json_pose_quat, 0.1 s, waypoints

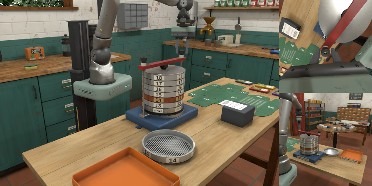R 514 74 322, 0 0 -100, -91 -42 0, 37. Base. Camera 961 -1010 512, -51 79 -34, 84 54 0
{"arm": {"position": [0.514, 0.074, 0.322], "rotation": [0.002, 0.842, -0.540, 0.000], "gripper": 0.037}, "base": [0.000, 0.000, 0.000]}

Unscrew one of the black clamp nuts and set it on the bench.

{"arm": {"position": [0.514, 0.074, 0.323], "rotation": [0.002, 0.757, -0.654, 0.000]}}
